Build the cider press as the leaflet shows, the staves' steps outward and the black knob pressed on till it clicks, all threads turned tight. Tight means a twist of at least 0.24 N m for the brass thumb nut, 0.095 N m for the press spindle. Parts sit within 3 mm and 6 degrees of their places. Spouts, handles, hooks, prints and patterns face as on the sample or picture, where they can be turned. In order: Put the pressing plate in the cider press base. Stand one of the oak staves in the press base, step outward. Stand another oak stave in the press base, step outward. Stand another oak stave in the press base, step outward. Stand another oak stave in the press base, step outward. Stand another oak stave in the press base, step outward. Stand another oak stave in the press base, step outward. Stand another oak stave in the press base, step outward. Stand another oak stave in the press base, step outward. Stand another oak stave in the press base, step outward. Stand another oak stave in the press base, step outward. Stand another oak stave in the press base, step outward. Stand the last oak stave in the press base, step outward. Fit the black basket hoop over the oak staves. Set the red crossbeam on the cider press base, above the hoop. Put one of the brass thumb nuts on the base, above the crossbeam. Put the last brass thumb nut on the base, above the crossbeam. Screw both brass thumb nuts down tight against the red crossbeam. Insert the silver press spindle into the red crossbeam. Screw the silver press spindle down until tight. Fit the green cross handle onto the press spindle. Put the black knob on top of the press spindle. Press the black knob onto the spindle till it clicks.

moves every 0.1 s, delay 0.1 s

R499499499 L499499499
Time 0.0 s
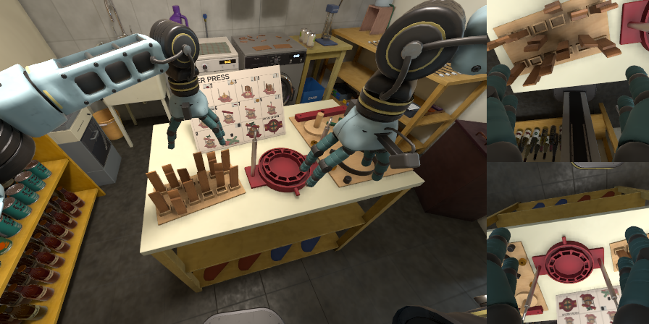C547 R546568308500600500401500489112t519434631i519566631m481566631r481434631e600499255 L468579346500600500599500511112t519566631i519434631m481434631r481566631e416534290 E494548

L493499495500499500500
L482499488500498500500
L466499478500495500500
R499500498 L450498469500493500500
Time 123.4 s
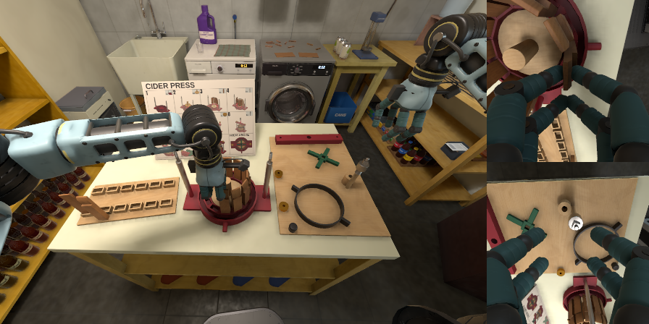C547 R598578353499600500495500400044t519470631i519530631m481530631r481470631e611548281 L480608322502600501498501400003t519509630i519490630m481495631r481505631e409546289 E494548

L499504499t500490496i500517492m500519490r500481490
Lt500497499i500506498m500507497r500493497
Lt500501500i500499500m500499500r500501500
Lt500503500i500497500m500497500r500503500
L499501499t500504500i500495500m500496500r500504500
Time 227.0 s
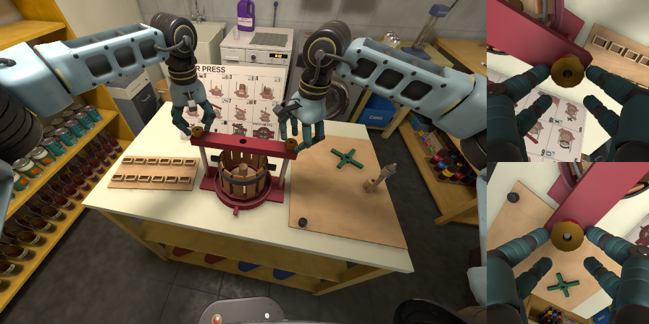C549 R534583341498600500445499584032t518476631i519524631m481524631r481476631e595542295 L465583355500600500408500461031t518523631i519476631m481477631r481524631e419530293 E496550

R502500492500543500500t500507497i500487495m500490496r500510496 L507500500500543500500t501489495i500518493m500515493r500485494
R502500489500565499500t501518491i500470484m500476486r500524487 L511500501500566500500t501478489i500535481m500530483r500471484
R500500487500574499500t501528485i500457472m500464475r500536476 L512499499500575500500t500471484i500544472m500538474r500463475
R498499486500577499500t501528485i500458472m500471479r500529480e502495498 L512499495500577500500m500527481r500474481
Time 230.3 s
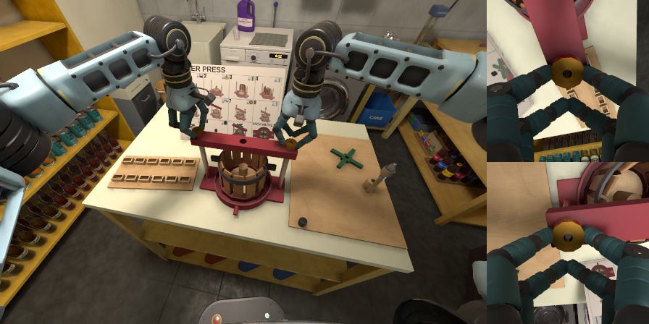C549 R531583343498600499404499528023t519481630i519520631m481504625r481495625e592533296 L462583353500600500454500411023t518519630i519480631m481496625r481505626e415539294 E496550

R500499500500503500500t500522491i501464480m500480487r500521487 L501499500500502500500t500477490i501536481m500521487r500479487
R500499500500501500500t500508497i500486495m500493496r500507496 L501499500500500500500t500492497i500513495m500507496r500493496
R499499500500493500500t500499500i500501500m500501500r500499500 L500499499500493500500t500501500i500499500m500499500r500501500
R495499501500472500500t500497500i500503500m500503500r500497500 L499499495500472500500t500503500i500497500m500497500r500503500
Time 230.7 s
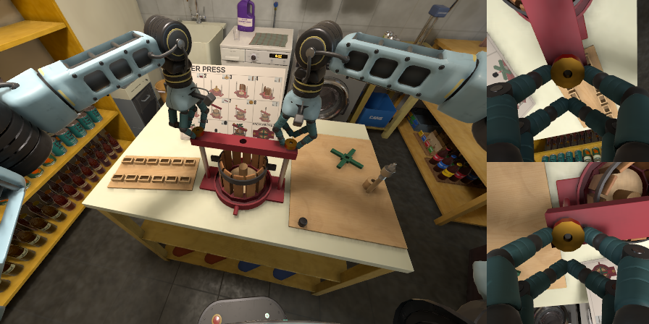C549 R531583343498600499405499530025t519480630i519521631m481505626r481494626e592533295 L463583353500600500453500412025t518520630i519479631m481495626r481506626e415539294 E496550

R492499501500450500500t500496500i500505500m500504500r500496500 L498499491500450500500t500504500i500495500m500496500r500504500
R489499500501433500500t500492500i500508500m500515503r500486503 L499499488500433500500t500508500i500491500m500485503r500514503e492496496
R488499497500426501500t500491500m500517504r500484504 L500499487500425500500t500508500i500494500m500483504r500516504e493494496
R488499494500424501500t500496501i500503500m500516504r500485504 L503499487500423500500i500497500m500484504r500515504
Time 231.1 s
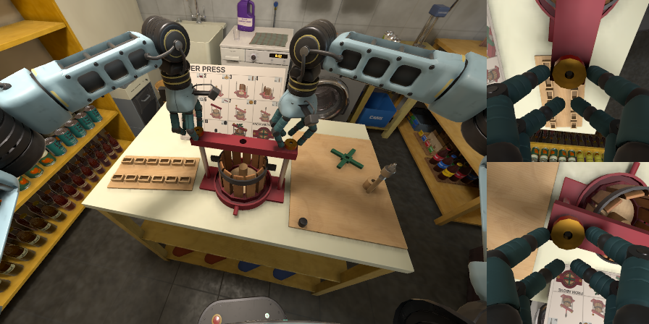C549 R529583343499600498403499476038t519473630i519527631m481514627r481486627e590534297 L462583351500600500505500400038t518527631i519473631m481486627r481514628e414539293 E496550

R490499492500423501500t500500501m500511503r500490503e492502505 L505499487500423500500t500500501m500490502r500510502
R492499490501423500500 L508499489500423500500m500494501r500506501
R494500489501423500500t500502500r500496501 L509499491500423500500t500498500m500496501r500504501
R496500487500423500500t500501500 L511500494500423500500
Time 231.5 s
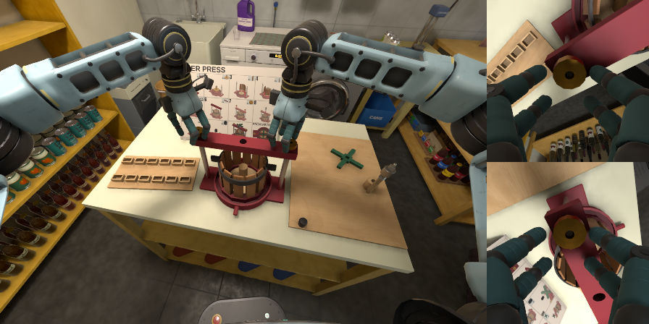C549 R526583341501600498456498410041t519471631i519529631m481527631r481474631e588535298 L464583347500600500580500440042t518529631i519471631m481474630r481526631e412537292 E496550

R498499487500423500500m500501500 L512500496500423500500
R501499487500423501500 L513500499500423500500
R504499487500424501500 L512499501500423500500
R506500488500424500500e510503495 L511499504500423500500
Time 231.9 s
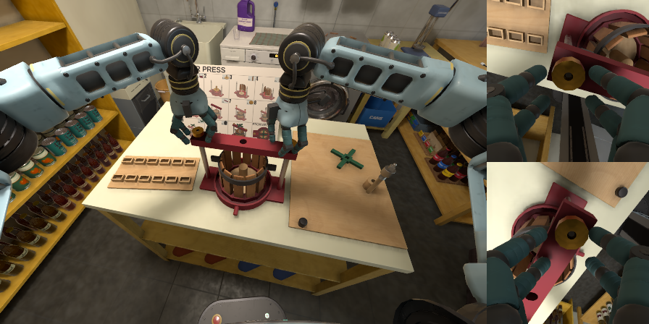C549 R525583337502600499540498409041t519472631i519529631m481528631r481472631e589536298 L468583347500600500597500522041t518529631i519471631m481472631r481528631e414536292 E496550

R508500490500424500500 L510499506500423500500
R509499492500423500500 L507499508500423500500
R511499494499423500500 L505499509500424500500
R512499497500423500500 L502500510500424500500
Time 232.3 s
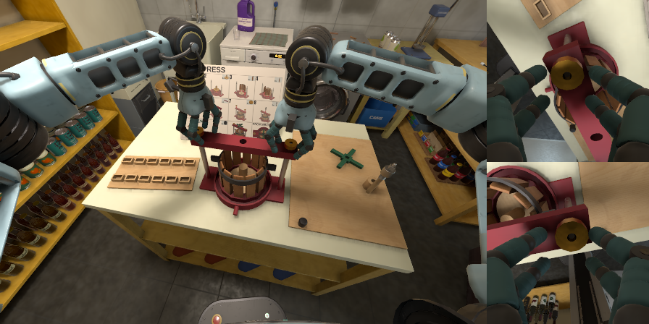C549 R528583334502600501596498472041t519472631i519529631m481528631r481472631e592538296 L471583349500600500545500589041t518529631i519471631m481472631r481528631e417535294 E496550

R512500499500423500500 L500500511500424501500
R511499502500423501500e508504495 L498500511500423501500e512495502
R510500504500424500500e505503497 L495499510500423501500
R509499506500424500500e505503497 L493499508501423500500
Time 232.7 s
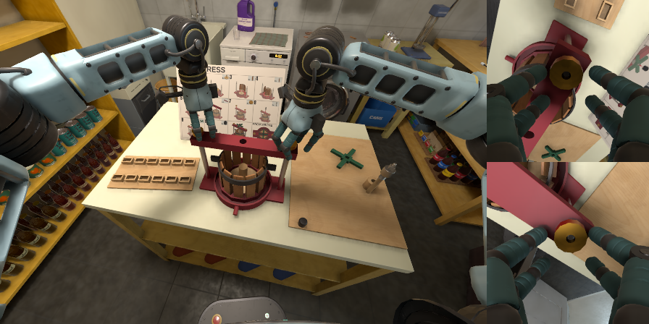C549 R531583335501600502583498555041t519472631i519529631m481528631r481472631e596540294 L471583353500600499461501592041t518529631i519471631m481472631r481528631e421534295 E496550

R507499508500423500500e501504500 L490499507501423500500
R504499510500423500500e498504502 L489499504501423500500
R502500511500423500500e495503504 L487499502500423500500
R499500511500423500500 L487499499500423500500
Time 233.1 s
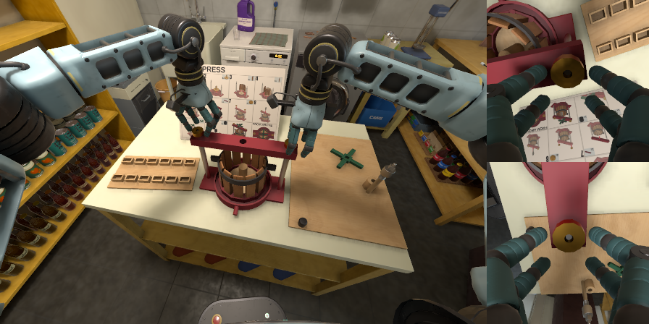C549 R534583338499600502512498599041t519472631i519529631m481528631r481472631e597541294 L468583356500600500404500529041t518529631i519471631m481472631r481528631e422532294 E496550

R498499510500427500500t500506500i500494500m500494500r500506500 L488499497500427500500t500495500i500506500m500506500r500494500
R497499507500445500500t500512500i500488500m500488500r500512500 L491500496500446500500t500489500i500512500m500512500r500488500
R498499503500471500500t500512500i500487500m500488500r500512500 L495500497500471500500t500488500r500488500
R500500497500508500500t500503500i500496500m500497500r500503500 L501500500500509500500t500489500i500511500m500510500r500494500
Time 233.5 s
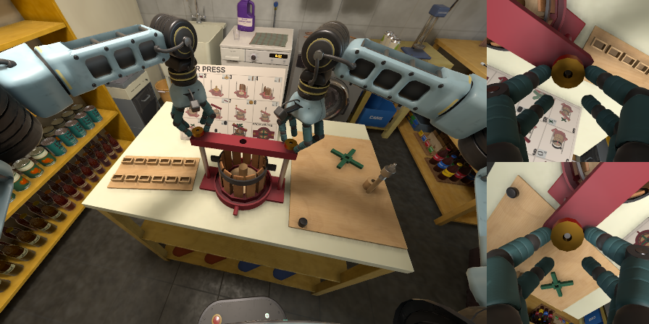C549 R533583341498600500440499580028t519478632i519522632m481521631r481479631e595542295 L465583355500600500410500456029t518522631i519478631m481479631r481521631e420531293 E496550

R502500493500540500500t500511495i500483493m500486494r500515494 L506500501500540500500t500502500i500499500m500505500r500494500
R502500490500561500500t500522488i500466481m500471483r500529483 L510500501500561500500t500494498i500510497m500507498r500492497
R501500488500569500500t500529483i500457471m500463474r500537473 L511500500500569500500t500481492i500528488m500522489r500475488
R498499487500571500500t500528485i500458473m500474481r500526481e503494497 L511500496500571500500t500470485i500542475m500535476r500464475
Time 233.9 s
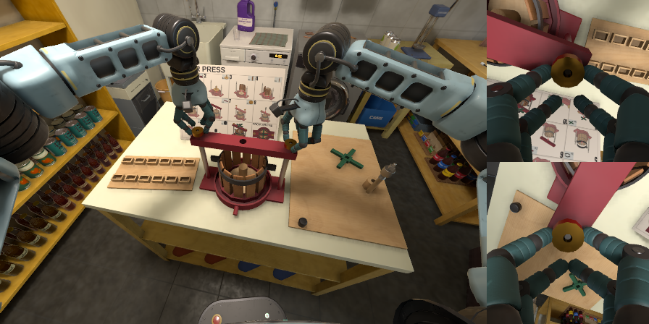C549 R534583339498600501477499597024t519480630i519520631m481505625r481495625e595542295 L467583356500600500400500495026t518521631i519479631m481487630r481512630e420531294 E496550

R496498487500571499500t500531485i500457472m500474482r500526482 L510499494500571500500t500468483i500544471m500533475r500467475
R493498488500572499500 L509499492500571500500t500468483i500545470
R491498489500572500500t500530485i500456471 L507499490500572500500r500471478
R489499491500572500500 L505499488500572499500m500529478
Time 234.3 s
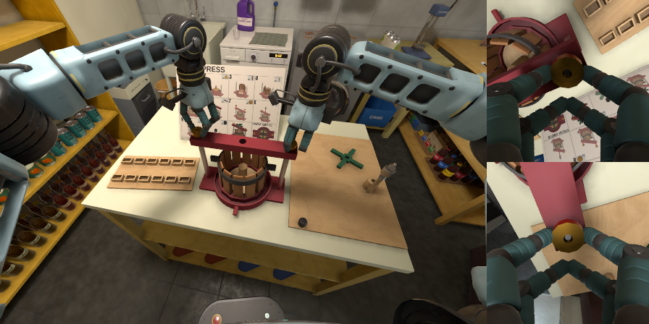C549 R533583336500600502555498584023t518481630i519520631m481505625r481495625e596540293 L470583354500600500428500569023t518519630i519479631m481495627r481504626e422533294 E496550

R488499493500571500500 L503499487500572499500
R487499495500571500500 L500499487500571499500
R486499497500571500500 L498499487500571500500
R486499500500571500500e488493507 L495499487501571500500e492501498
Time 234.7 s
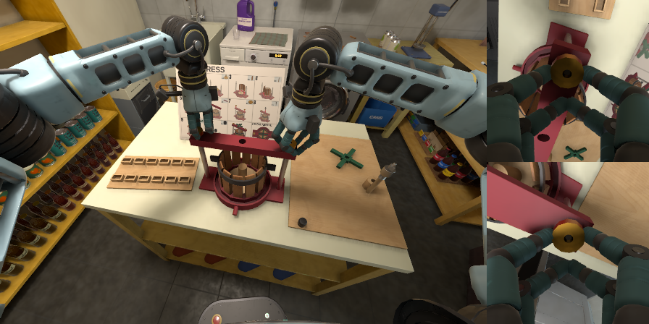C549 R530583334502600501598498518023t518481630i519521631m481505625r481495626e594539295 L471583351500600500501500600023t518519630i519479631m481495627r481504626e420534294 E496550

R487499502500572500500 L493499488501571500500e490501497
R487499505500572500500 L491499490500571500500e491500497
R489499507500572500500 L489499492500572500500
R490499509500571500500 L488499494500572500500
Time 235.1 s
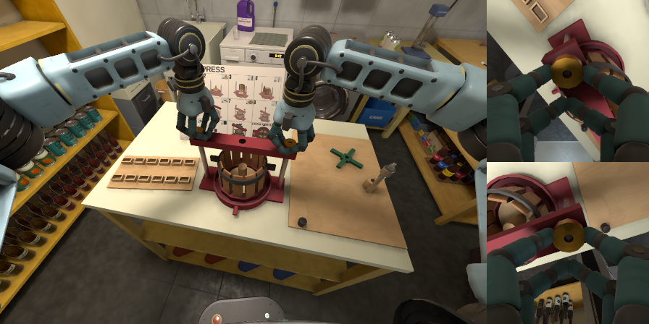C549 R526583335502600500580498441023t518481630i519521631m481505625r481495626e591537297 L470583347500600500573500569023t518519630i519479631m481495627r481504626e416535293 E496550

R492499510500569499500 L487500496500570499500
R494499509501560499500 L488499498500560499500
R496499508501549499500 L490499500500549500500
R497499507501541500500 L491499501500541500500
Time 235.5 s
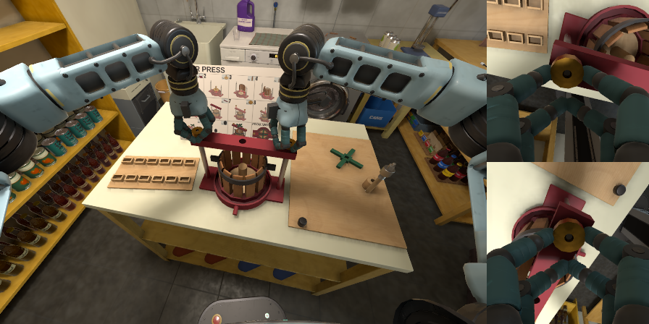C549 R525583338502600498518498402023t518481630i519521631m481505625r481495626e588536299 L467583346500600500600500500023t518519630i519479631m481495627r481504626e413536293 E496550

R498499506501537500500 L492499502501537500500
R499499506501536500500 L493499502500536499500
R499499506501536500500 L493499503500536499500
R500499506500536500500 L493499504500536499500
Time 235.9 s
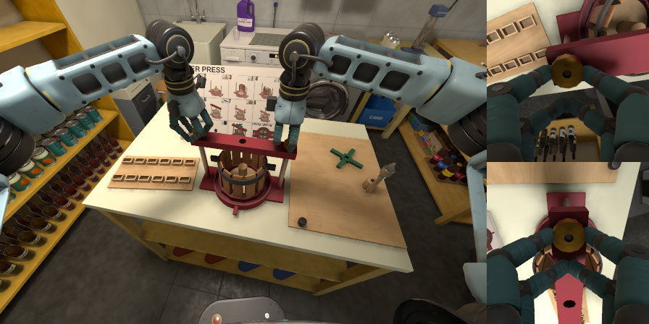C549 R525583340501600498476498403023t518481630i519521631m481505625r481495626e587536299 L465583347500600500591500458023t518519630i519479631m481495627r481504626e411537292 E496550

R501499506500536500500 L494499504501536500500
R501499505500536500500 L494499505501535500500
R502499505501536500500 L495499505500535500500
R503499505501536500500t501529486i499455469r500526481e500495499 L495499506500536499500
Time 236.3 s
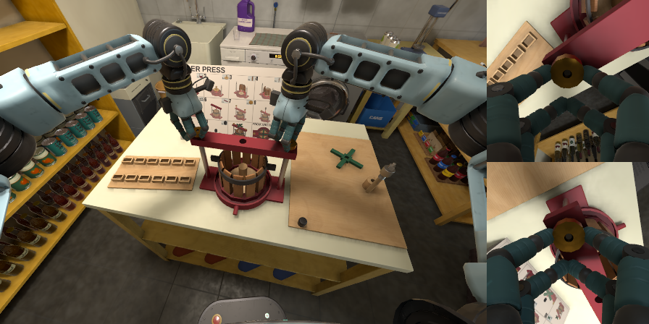C549 R526583342500600497439498420023t518481630i519521631m481505625r481495626e588536299 L463583348499600500566500425023t519519631i519480631m481495627r481504626e411538293 E496550

R503499504501536500500 L496499506500535499500
R503499503500530499500 L497499505500529499500
R498500499500491500500 L500500498500491500500
hold
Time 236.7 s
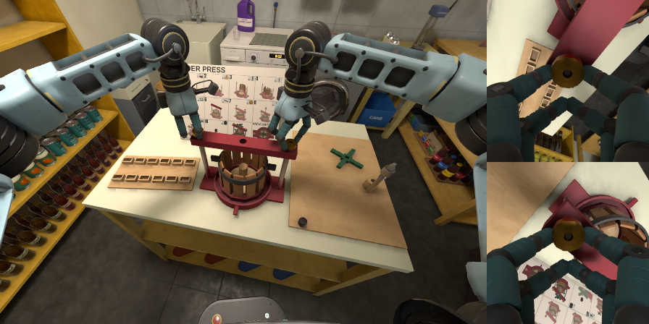C549 R527583343499600498415498447023t518481630i519520631m481505625r481495626e589534298 L462583349500600500535500406023t519519631i519480631m481495627r481504626e412539293 E496550

hold
hold
hold
L499500502500510500500
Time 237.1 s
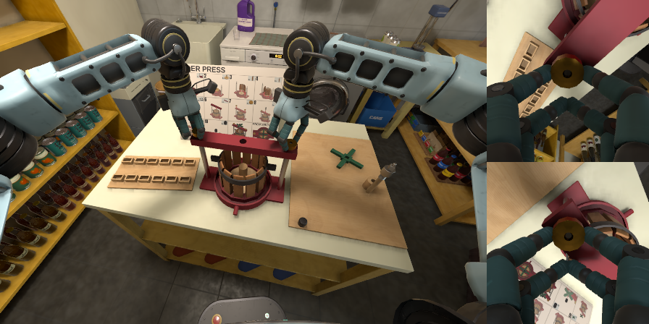C549 R527583342500600498427498432023t519481630i519520631m481505625r481495626e588535298 L463583348500600500551500414023t518519631i519480631m481495627r481504626e411539292 E496550

L498500505500521500500
L498500507500531500500
L498500507500534500500
L499500507500535500500
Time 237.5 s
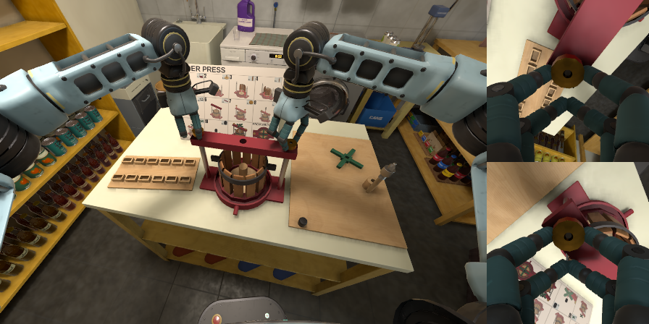C549 R527583343500600498427498432023t519481630i519520631m481505625r481495626e588535298 L462583350500600500531500405023t519519631i519480631m481495627r481504626e412539293 E496550

L500500507500535500500
L500500507500536500500
L501499507500536500500
L502499507500536499500
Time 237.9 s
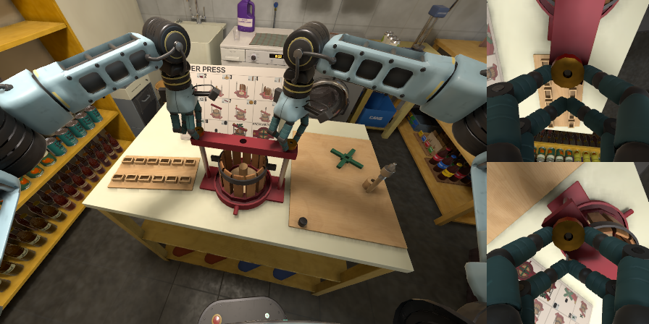C549 R527583343500600498427498432023t519481630i519520631m481505625r481495626e588535298 L462583352499600500491500400023t519519631i519480631m481495627r481504626e414539294 E496550

L502500506500534499500
L502500505500525500500
hold
R500500499500500500500 L500500499500499500500
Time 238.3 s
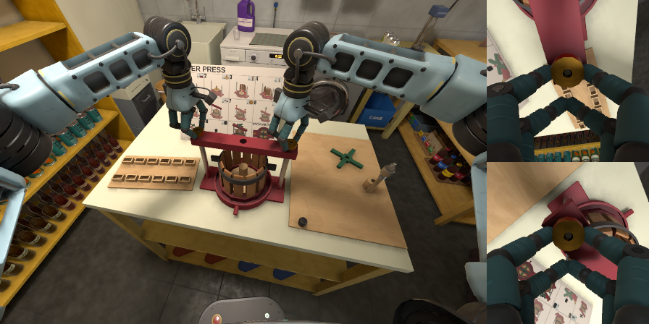C549 R527583343500600498427498432023t519481630i519520631m481505625r481495626e588535298 L462583353500600499459499409023t520519631i519480631m481495627r481504626e415540294 E496550

hold
hold
hold
hold
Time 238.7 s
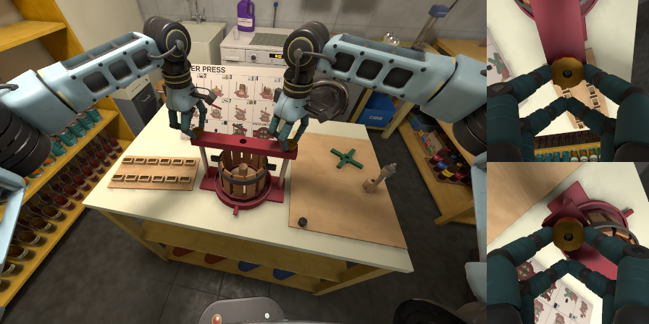C549 R527583342500600498426498432023t519481630i519520631m481505625r481495626e588535298 L462583353500600499462499408023t520519631i519480631m481495627r481504626e415540294 E496550

R502500501500507500500 L501500501500502500500t498469484i501545469
R503500502501514500500 L502500501501504500500t499476490i501536480m500523485r500477485
R504500502501520500500 L502500501501502500500t500491498i500514496m500509496r500492496
R504500502501521500500 L501500500500495500500t500501500i500499500m500499500r500501500
R503500502500516500500 L500500497500474500500t500503500i500497500m500497500r500503500
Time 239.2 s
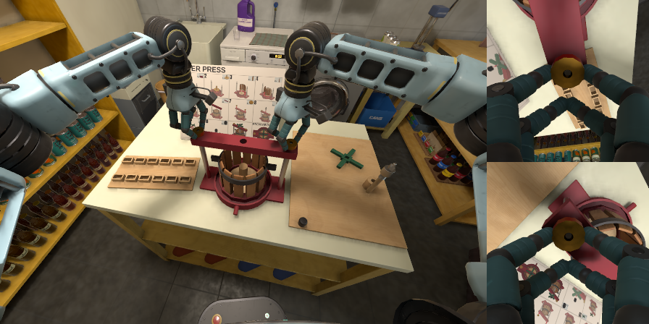C549 R528583343499600498419498442023t519481630i519521631m481505625r481495626e589535298 L463583353500600500460500408024t520520631i519480631m481494627r481505627e415540294 E496550

L500500493500451500500t500504499i500495500m500495500r500504500
L500500489500434500500t499509499i500490499m500484502r500516502
Rt500528487i500455468 L502500488500431500500t499501500i500505500m500495504r500506504
L502500491500447500500t499501500i500512500
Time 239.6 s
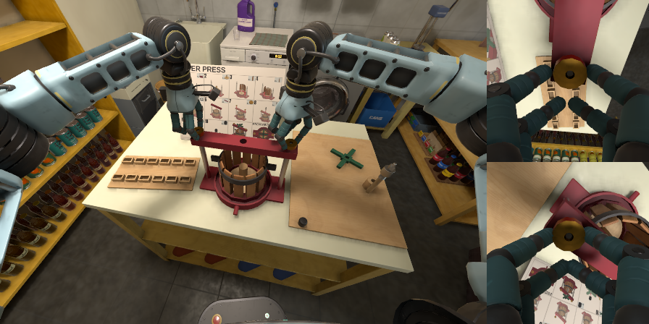C549 R528583343499600498412498453023t518481630i519521631m481505625r481495626e589535298 L462583352500600500502500400035t520526631i519475631m481488628r481510627e414540294 E496550

L502500494500468500500t499501500i500512500m500501502r500500502
Li500506500m500502501r500498501
Lt500492498i500511495m500510496r500491496
Lt500480494i500526487m500525487r500476488
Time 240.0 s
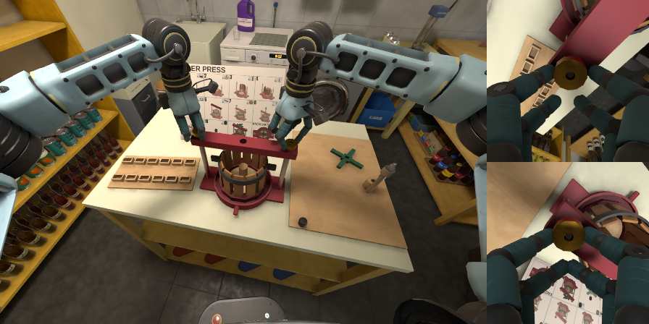C549 R528583343499600498412498453023t518481630i519521631m481505625r481495626e589535298 L463584350500600500548500412032t518528631i519481632m481485631r481515631e412540293 E496550

L500500499500502500500t500471489i500539475m500536475r500465476
L500499500500512500500t500472487i500542471m500532475r500469476
L499499502500521500500t500472487i500543470m500531476r500469476
L499499502500520500500
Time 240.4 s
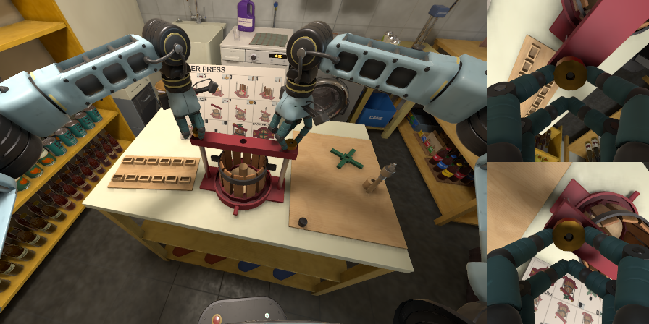C549 R528583343499600498412498453023t518481630i519521631m481505625r481495626e589535298 L463584350500600500546500411024t519522629i519482631m481495627r481505627e412540293 E496550

hold
hold
hold
hold
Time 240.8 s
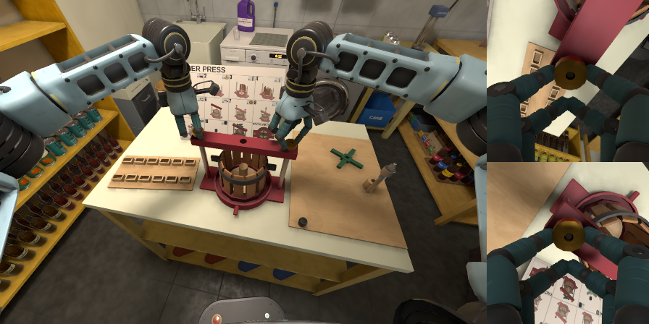C549 R528583343499600498412498453023t518481630i519521631m481505625r481495626e589535298 L463584350500600500532500405024t520522629i519482631m481495627r481505627e413540293 E496550

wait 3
L501499500
hold
Rt501528487i499455467
Ri499455467
Ri499455467
Ri499455467
R501500501500502500500i499455467 L501499499500503500500
R502500501500510500500i499455467 L501499500500508500500
R504500501500519500500i499455467 L500499501500515500500i501543470
R505500501501526500500i498455467 L500499502500519500500i501543470
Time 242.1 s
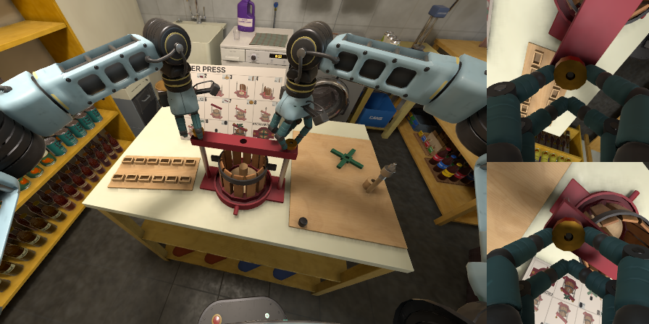C549 R528583343499600498411498455023t518481630i519520631m481505625r481495626e589535298 L463584350500600500530500405024t520522629i519482631m481495627r481505627e413540293 E496550

R506500501501530500500i498455467 L500499502500520499500i502543470
R506500501501531500500i498455467 L500499501500515499500i502543470
R506500501500530500500i498455467 Li502543470
R504500500500522500500i498455467 L500499500500505500500i502543470
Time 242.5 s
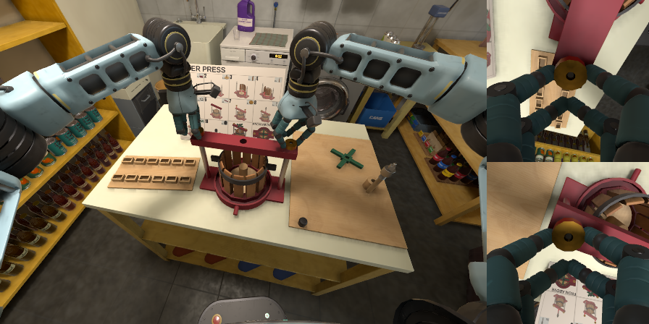C549 R529583343498600499401498483023t517481630i519520631m481505625r481495626e591534297 L463584351500600500512500401024t520522629i519482631m481495627r481505627e413540293 E496550

R503500500i498455467 Li502543470
Ri498455467 Li502543470
Ri498455467 Li502543470
Ri498455467 Li502543470
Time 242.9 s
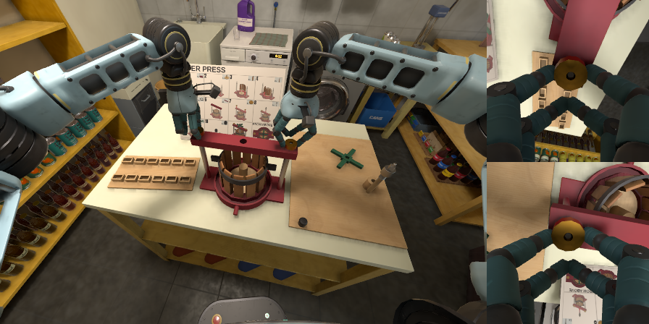C549 R530583343498600499400498500023t517481630i519520631m481505625r481495626e591534296 L463584351500600500509500400024t520522629i519482631m481495627r481505627e414540293 E496550

Ri498455467 Li502543470
Rt501515495i498473488m500486492r500514492 Lt499485495i502525489m500517490r500483490
Rt500499500i500499500m500501500r500501500 Lt500499500i500499500m500501500r500501500
Rt500498500i500502500m500502500r500498500 Lt500502500i500498500m500498500r500502500
Rt500496500i500504500m500504500r500496500 Lt500504500i500496500m500496500r500504500
Rt501490500i500508499m500514502r500485502 Lt499509500i500490499m500484501r500515501
Ri500508499m500517503r500482503 Lt499511501i500489500m500481503r500518503
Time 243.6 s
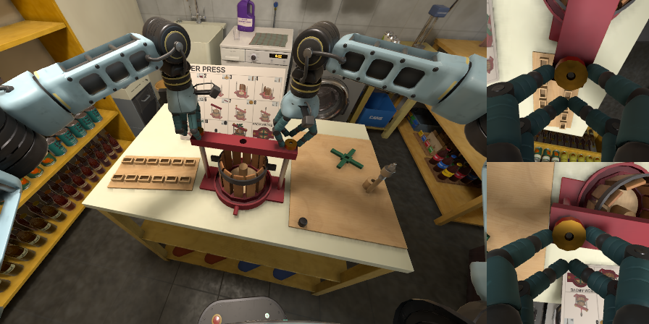C549 R530583344498600499400498502030t517478630i519525632m481508626r481493626e591534296 L463584351500600500508500400030t521526630i519479631m481493628r481508627e414540293 E496550

Rt501495501m500517504r500483504 L500499498t498506501i500492500m500483503r500517503
Ri500501500m500512503r500488503 Lt499499501i500497500m500489502r500511502
Rt501500500r500493502 Lt499495500m500493501r500507501
Rt501500500m500504501r500496501
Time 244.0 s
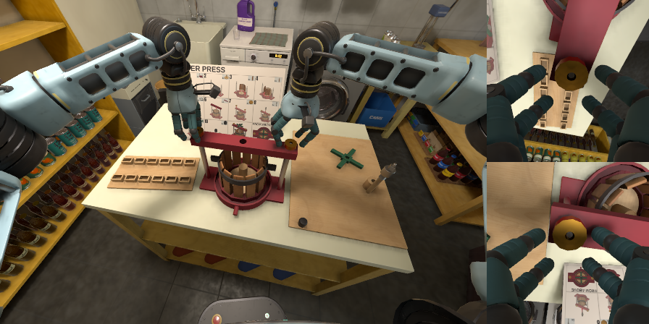C549 R530584343498600499400498502045t518470631i519532631m481525630r481475630e591534296 L463583351500600500507500400048t519534631i519470631m481475631r481525630e413540293 E496550

R500493499 L500493499t500498500
R500481499r500498500 L500481499
R507471498500495500500 L490473491500493500500
R521467495500485500500 L474473478500481500500
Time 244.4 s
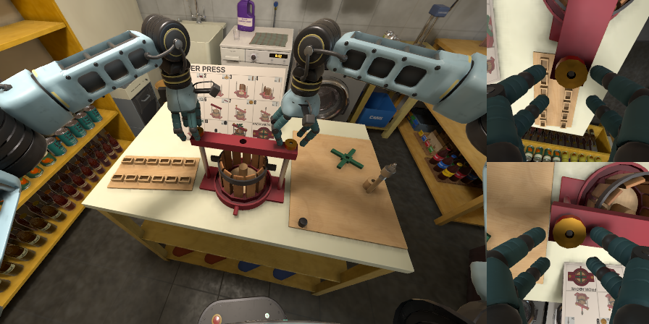C549 R530582343498600499400498502044t519470631i519530631m481529631r481471631e591533296 L463582351500600500507500400044t519530631i519470631m481471631r481529631e414539293 E496550

R539477493501472500500m500501500 L456482464500468500500
R555496492501461500500 L443491455500459500500
R566514491501453500500 L437498450499454500500e440501455
R572524491501449499500 L435502449499452500500
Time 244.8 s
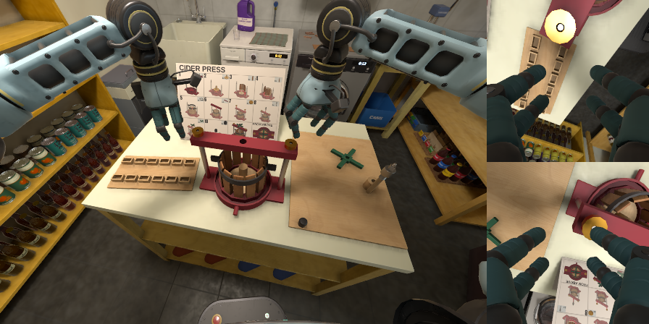C549 R541574342498600499403498477043t519470631i519530631m481529631r481470631e598533291 L451575343500600501535501406044t519530631i519470631m481471631r481529631e402537286 E496550

R575528490501447499500e540517462 L436503449499452500500
R575529490501447499500 L437504450499453500500
R575529490501447499500 L444503454499458500500
R574529490501448499500 L454503463498466500500
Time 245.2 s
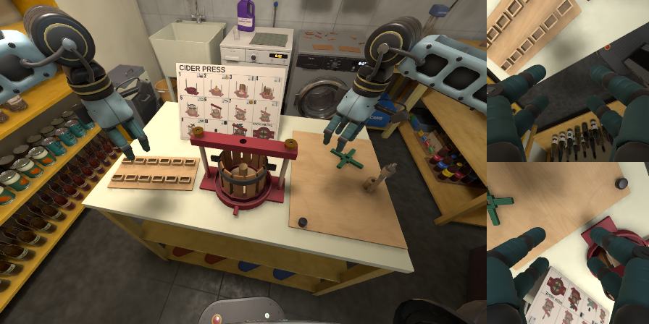C549 R565582340499600500431499427043t519470631i519530631m481530631r481470631e611539279 L430575327500600501578501437044t519530631i519470631m481471631r481529631e383539268 E496550

R574529490501448499500 L469502474498476500500
R573529491501449499500 L483501486
R565526492501455499500
R552521493501464499500
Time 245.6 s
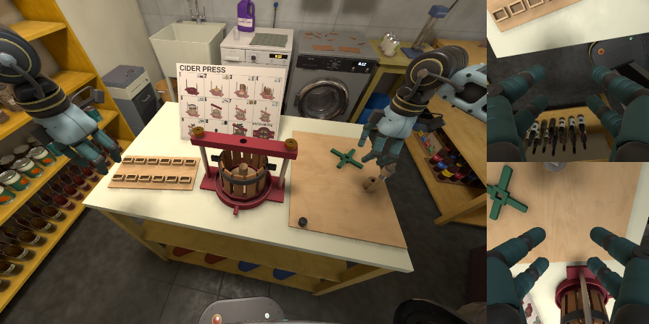C549 R589591337499600500484500401043t519470631i519530631m481530631r481470631e620544267 L418576317501600500594500465044t519530631i519470631m481471631r481529631e376541256 E496550

R535513495501476499500
R518507496500487499500
R507502498
R501500499500498499500
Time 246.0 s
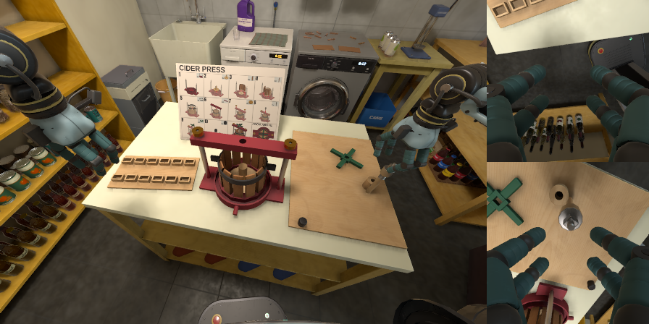C549 R602597336499600500517500401043t519470631i519530631m481530631r481470631e622547261 L418576317500600500594500466044t519530631i519470631m481471631r481529631e376541256 E496550

hold
hold
R500506498501501499500
R500513498
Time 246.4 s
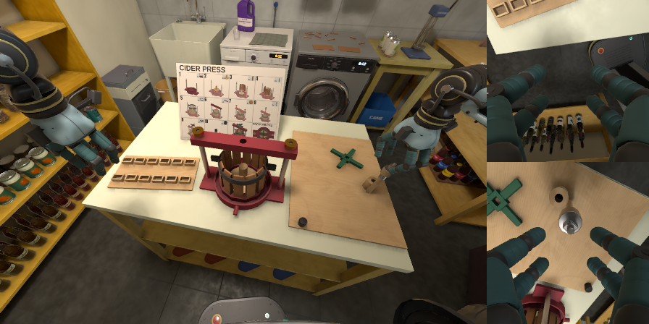C549 R603597336500600500519500402043t519470631i519530631m481530631r481470631e622547261 L418576317500600500594500466044t519530631i519470631m481471631r481529631e376541256 E496550

R500520498
R500523498
R500523499
R500520498
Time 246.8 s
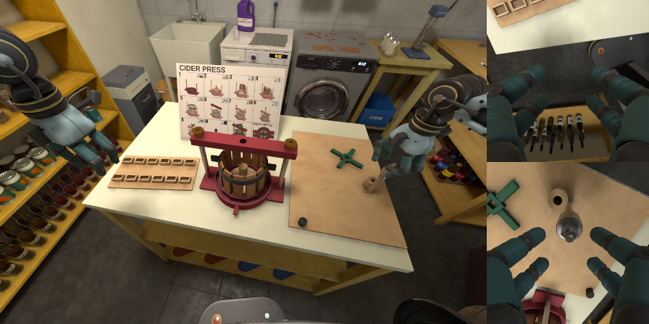C549 R603603335501600500518500402043t519470631i519530631m481530631r481470631e622548261 L418576317500600500594500466044t519530631i519470631m481471631r481529631e376541256 E496550

R500513499
hold
hold
Rt500506500i500494500m500495500r500506500
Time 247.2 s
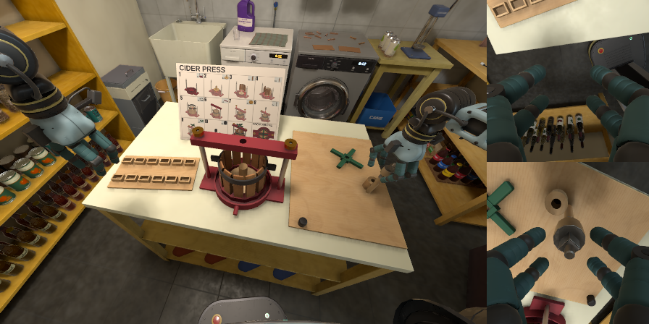C549 R603608335501600500518500402043t519470631i519530631m481530631r481470631e622549261 L418576317500600500594500466044t519530631i519470631m481471631r481529631e376541256 E496550

Rt500512500i500488500m500488500r500512500
Rt500512500i500488500r500512500
Rt500512500i500488500m500488500r500512500
Rt500503499i500495499m500496499r500504499
